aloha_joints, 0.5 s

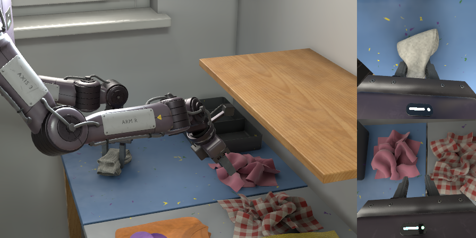R joints 32 12 -41 66 -23 -48 49, 650 -53 85, 54 16 -83, 25 -97 -2, 38. L joints -12 -4 -15 98 32 -87 53, 367 134 14, -3 -8 -100, 94 -33 0, 36. Torso joints 844. Base. Camera 299 -1371 845, 15 90 -42, 99 -16 1
[-0.215, -0.067, -0.258, 1.703, 0.551, -1.513, 0.921, 0.33, 0.557, 0.210, -0.713, 1.146, -0.402, -0.843, 0.859, 0.35, 0.844, 0.000, 0.000, 0.000]

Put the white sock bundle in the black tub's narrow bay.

[-0.269, -0.004, -0.297, 1.892, 0.510, -1.521, 0.844, 0.26, 0.557, 0.210, -0.713, 1.147, -0.402, -0.843, 0.859, 0.35, 0.844, 0.000, 0.000, 0.000]
